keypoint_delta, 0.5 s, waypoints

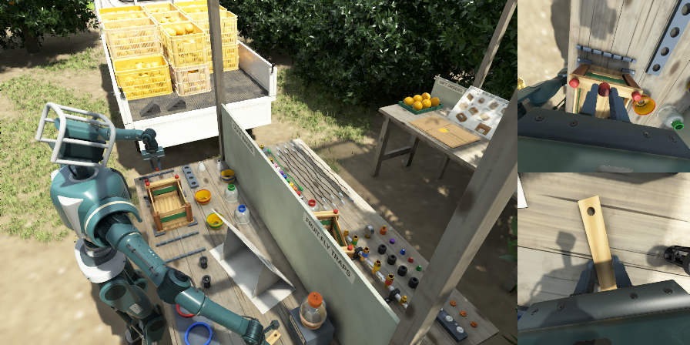R 7 1282 573, 14 98 15, 73 0 -69, 30. L -561 1082 1450, 0 100 0, 91 0 41, 21. Base. Camera 1297, 0 61 79, 100 0 0

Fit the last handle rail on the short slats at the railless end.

R498491503523500479479500520 L500500500481500491519500508 B500500500
